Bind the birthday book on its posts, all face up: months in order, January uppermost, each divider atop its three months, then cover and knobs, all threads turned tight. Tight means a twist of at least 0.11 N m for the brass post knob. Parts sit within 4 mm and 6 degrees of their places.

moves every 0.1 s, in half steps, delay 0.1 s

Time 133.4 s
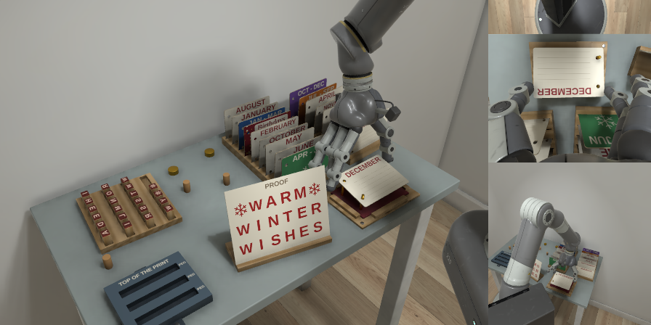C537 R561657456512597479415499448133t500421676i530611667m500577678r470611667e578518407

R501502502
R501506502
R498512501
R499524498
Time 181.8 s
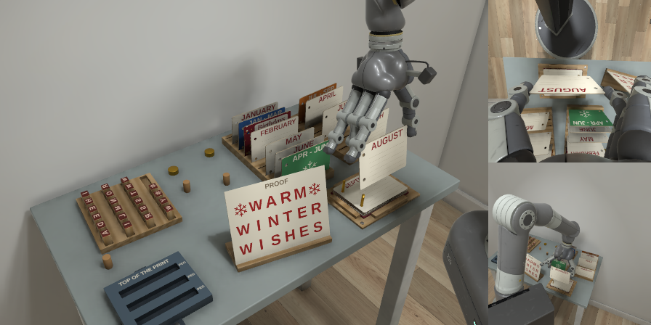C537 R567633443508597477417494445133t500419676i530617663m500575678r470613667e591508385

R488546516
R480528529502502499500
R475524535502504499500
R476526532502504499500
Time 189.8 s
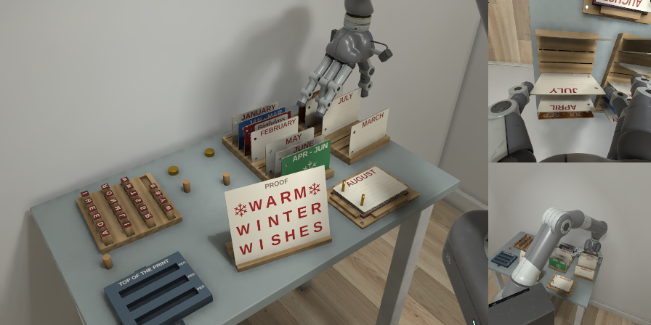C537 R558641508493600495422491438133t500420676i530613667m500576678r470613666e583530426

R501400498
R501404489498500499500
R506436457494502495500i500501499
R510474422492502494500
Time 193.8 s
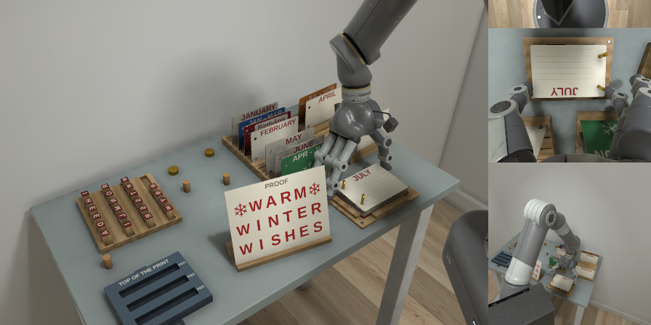C537 R561663456512597479415499448135t500419676i530611667m500578678r470612667e576521411

Rt500495500i500501499m500504500r500501499
Rt500497500i500507495m500504500r500507495
Ri500509493m500503500r500509493
Ri500508494r500509494
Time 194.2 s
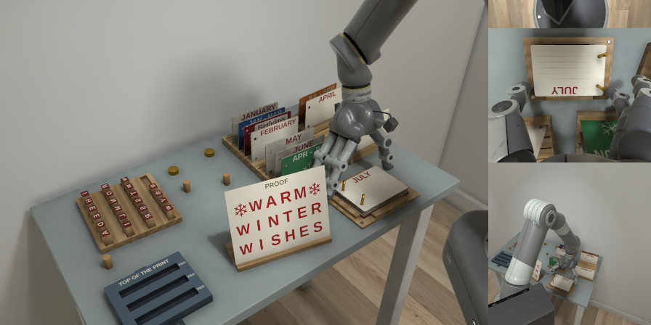C537 R561663456512597479415499448145t500414676i530615664m500582678r470616664e576521411

Ri500506495r500507495
Ri500504497
Ri500504497
Rr500500499
hold
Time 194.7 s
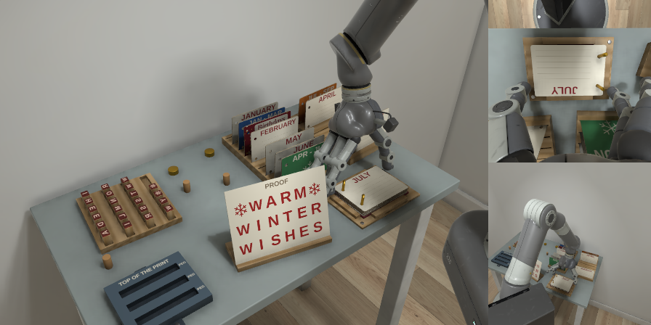C537 R561663456512597479415499448146t500414676i530623658m500583678r470624657e576521411

Rr500502498
R500496500501500502500
R499478498504500505500
R501454498509500508500
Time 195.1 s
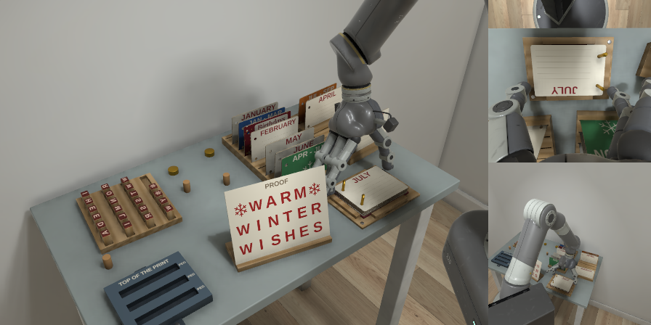C537 R561663456511597479415498448146t500414676i530625657m500583678r470622660e577521410

R501424498514498511500
R501404502517498514500
R497400518517498516500
R493412540515498514500
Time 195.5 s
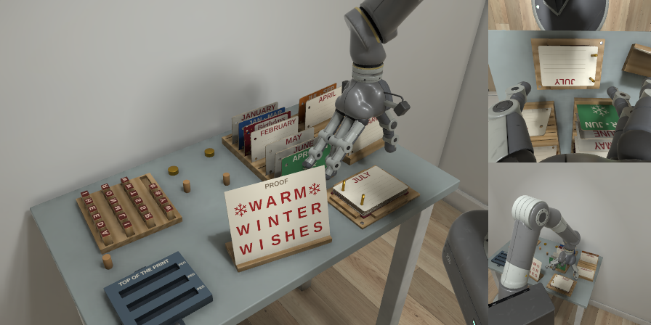C537 R561647456503599489415497447146t500414676i530625657m500583678r470623659e585512396

R486442571509498510500
R481472596504496505500
R478492607499496502500
R479500609499496502500
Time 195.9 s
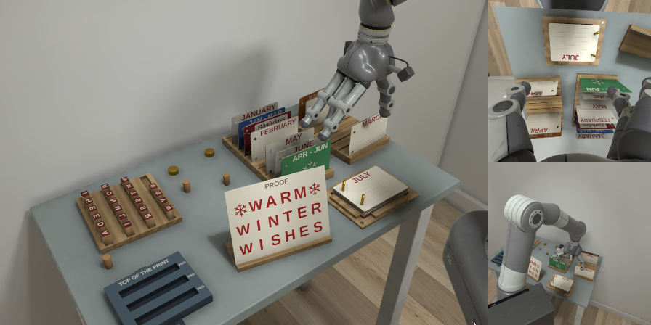C537 R558634471495600497417494445146t500414676i530625657m500583678r470623659e588511395

R478500607501496502500
R478500607501496502500
R476502608501494502500
R476502608501494502500
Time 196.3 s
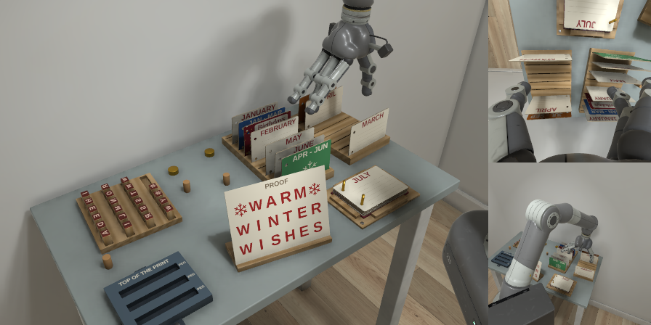C537 R553633494494600495419492442146t500414676i530625657m500583678r470623659e582521413

R477502605501496502500
R478504601502496501500
R480518579
R484532551502498501500
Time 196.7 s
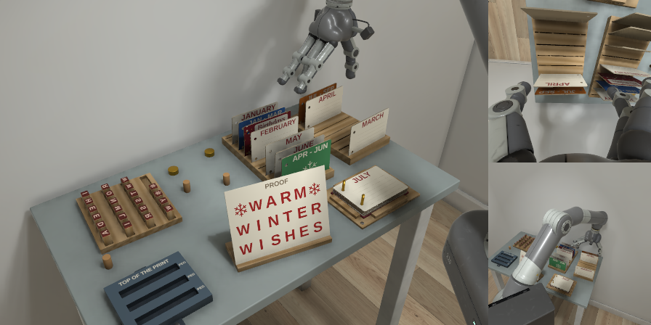C537 R548634517494600494421491439146t500414676i530625657m500583678r470623659e578536430

R489528526
R495514510
R498506501
R498504501
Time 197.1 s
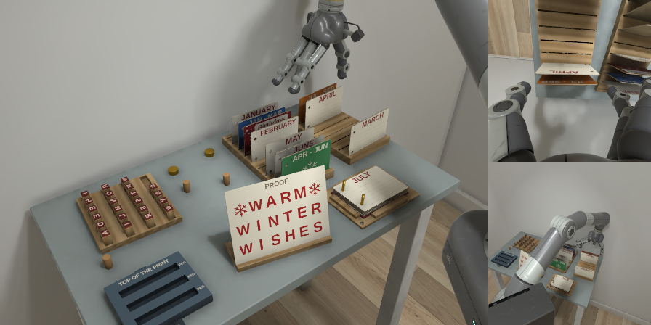C537 R546639525493600494422491438146t500414676i530625657m500583678r470623659e576545437

hold
hold
hold
hold
hold
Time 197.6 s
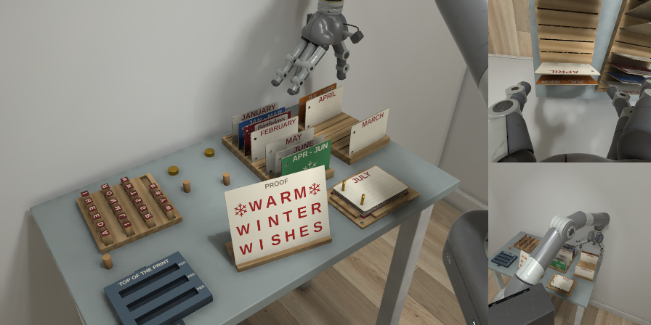C537 R545639525493600495422491438146t500414676i530625657m500583678r470623659e576545437

R500518500
R499534498
R500542500
R502538499500498500500
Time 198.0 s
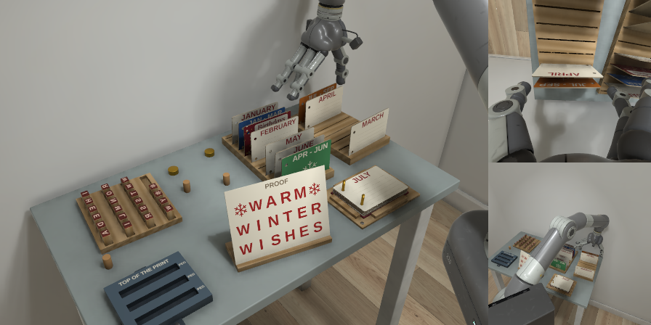C537 R545644525493600495422491438146t500414676i530625657m500583678r470623659e576546438

R502524499
hold
hold
Rt500504500m500495500r500502498
Rt500512500m500487500
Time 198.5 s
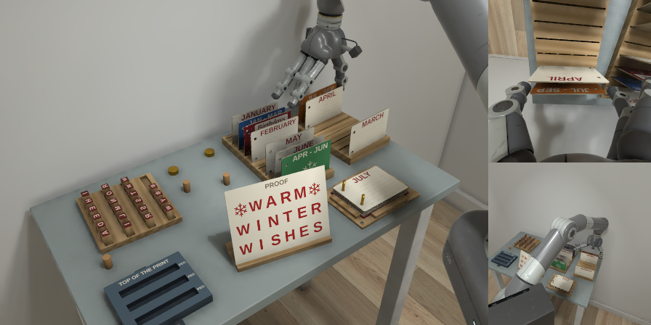C537 R545648525493600495422491438146t500414676i530625657m500583678r470623659e576548439

hold
Rt500507500m500499500
Rt500498501i500498502m500495502r500501499
Ri500493506r500499501
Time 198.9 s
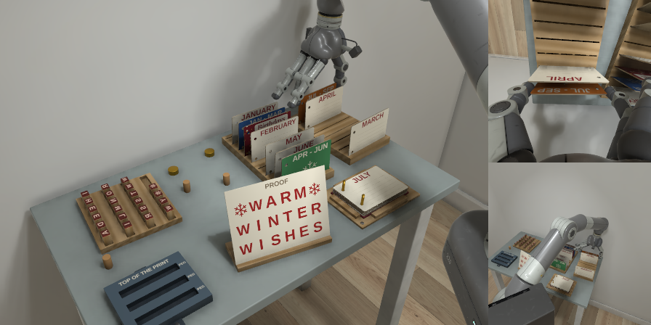C537 R545648525493600495422491438133t500422676i530625657m500578677r470622659e576548439

R499500498t500500501i500493506m500491502r500497502
Rt500503501i500493506m500494501r500497502
Rt500504501i500494504m500496501
Rr500495504
